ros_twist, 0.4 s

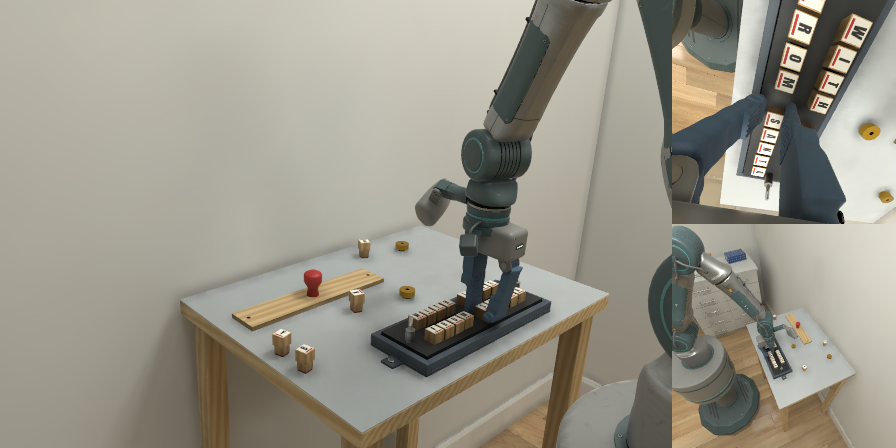R 397 -176 38, 3 0 -100, 99 -12 3, 24. Camera -35 643 494, 63 -70 -34, -74 -67 2

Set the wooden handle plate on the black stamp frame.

twist: {linear: {x: 0.023, y: 0.011, z: 0.075}, angular: {x: 0.00, y: 0.00, z: 0.13}}
gripper: {position: 0.044}
